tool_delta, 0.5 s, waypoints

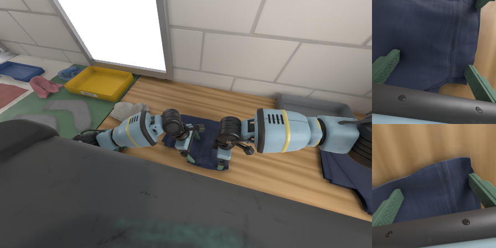R 162 551 211, 9 100 -2, -26 1 -96, 110. L 42 546 240, 45 88 -12, -27 1 -96, 110. Base. Head 15 55. Camera 1369, 0 82 57, 100 0 0

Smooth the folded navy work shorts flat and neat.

R501504497500500500500 L500504497500500500501 B500500500 E499500
